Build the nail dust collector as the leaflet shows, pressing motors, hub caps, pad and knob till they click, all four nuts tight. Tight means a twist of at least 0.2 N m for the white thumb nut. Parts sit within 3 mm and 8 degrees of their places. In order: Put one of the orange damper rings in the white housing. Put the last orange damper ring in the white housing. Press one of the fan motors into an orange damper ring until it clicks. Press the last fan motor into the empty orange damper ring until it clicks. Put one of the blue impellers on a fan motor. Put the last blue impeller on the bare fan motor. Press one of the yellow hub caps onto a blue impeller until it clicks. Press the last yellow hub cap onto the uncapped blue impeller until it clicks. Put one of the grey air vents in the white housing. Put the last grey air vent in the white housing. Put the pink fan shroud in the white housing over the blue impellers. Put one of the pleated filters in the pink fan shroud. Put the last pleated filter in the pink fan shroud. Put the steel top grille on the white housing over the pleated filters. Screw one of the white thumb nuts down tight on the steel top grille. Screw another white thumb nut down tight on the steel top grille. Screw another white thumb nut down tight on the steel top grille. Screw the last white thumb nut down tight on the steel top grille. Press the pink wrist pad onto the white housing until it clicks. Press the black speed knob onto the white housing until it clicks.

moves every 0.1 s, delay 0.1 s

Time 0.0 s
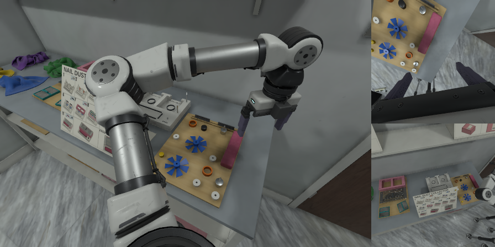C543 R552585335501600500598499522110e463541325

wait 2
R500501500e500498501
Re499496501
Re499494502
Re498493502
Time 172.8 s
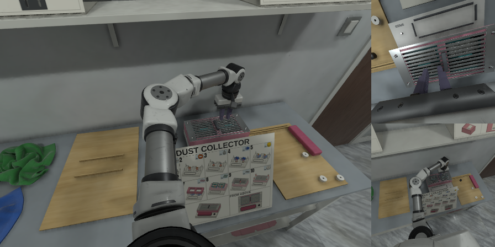C543 R544631399500600499402500478023e479563336

B500462500
B500460500
B500458500
B499456499
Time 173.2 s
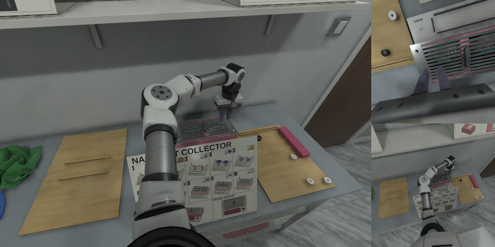C543 R544631399500600499402500478023e481563336

B499455499
B500456499
B500457499
B500458499
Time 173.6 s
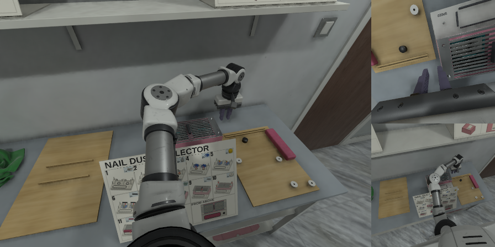C543 R544631399500600499402500478023e481562336

B500460500
B500463500
B500467500
B500471499
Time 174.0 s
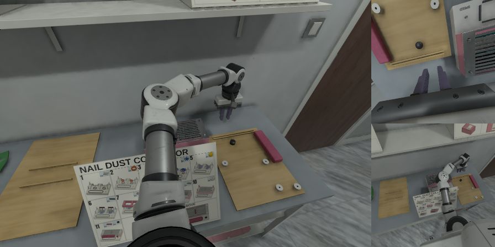C543 R544631399500600499402500478023e481562336

B500476499
R500500500 B500481500
B500486500
B500491500
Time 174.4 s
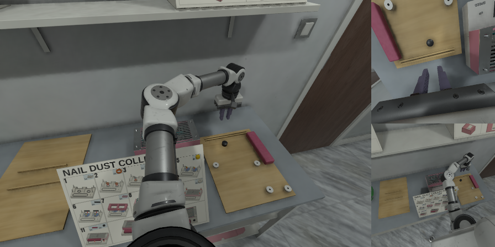C543 R544631399500600499402500478023e481563336

hold
hold
hold
hold
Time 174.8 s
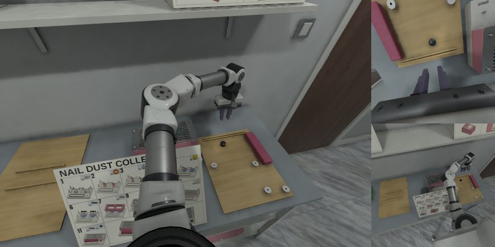C543 R544631399500600499402500478023e481563336

hold
R498503493500497500515
R495506484500493500500
R491509474500489500500
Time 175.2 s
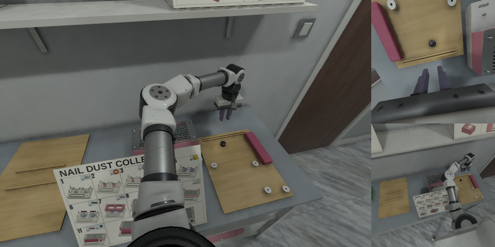C543 R543632397500600499403500475023e480562336

R489511467500485500500
R487513462500483500500
R487515460499482500500
R487515459499482500500
